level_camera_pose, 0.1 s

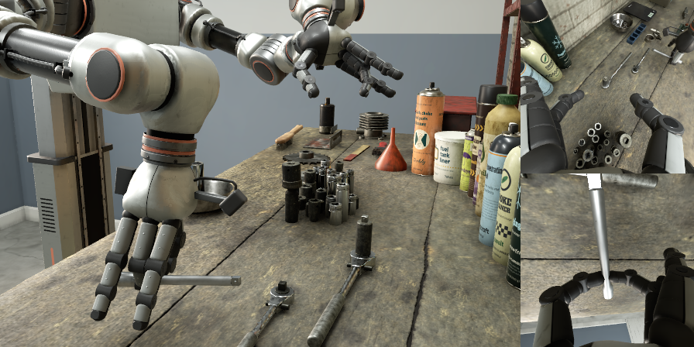R -123 281 552, -14 99 -9, -21 -12 -97, 4, tips 0 -13 128, 23 85 142, 0 9 130, -23 85 143. L 131 87 879, 14 64 -75, -98 0 -18, 69, tips 0 44 145, 23 -100 132, 0 -43 147, -23 -103 129. Base. Camera 342, 0 26 97, 100 0 0
R469570388486599491479488403004t500500500i500500500m500500500r500500500 L533522470514564425402500482069t500500500i500500500m500500500r500500500 B500500500

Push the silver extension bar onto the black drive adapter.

R476568392502599488477488403000t500518486i500497502m500471474r500503497 L533522470514564425402500482070i500497497
